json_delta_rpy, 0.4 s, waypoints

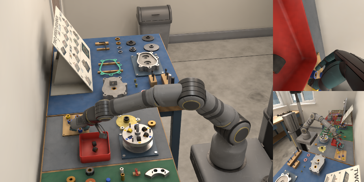R 609 -168 21, -5 -57 -82, 100 -9 0, 14, tips 12 21 104, 13 58 105, 5 36 62. Base. Camera 547 993 979, -12 -82 -56, -99 15 -1

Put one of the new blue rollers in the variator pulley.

{"arm": {"position": {"x": 0.0, "y": 0.3, "z": -3.4}, "grip": 0.12, "thumb": {"thumb_x": 0.0, "thumb_y": 5.0, "thumb_z": 0.0}, "index": {"index_x": 0.1, "index_y": -3.9, "index_z": 0.0}, "middle": {"middle_x": -0.5, "middle_y": 0.0, "middle_z": -0.3}}, "base": {"forward": -0.1, "left": 0.1, "turn_left": 0.0}}
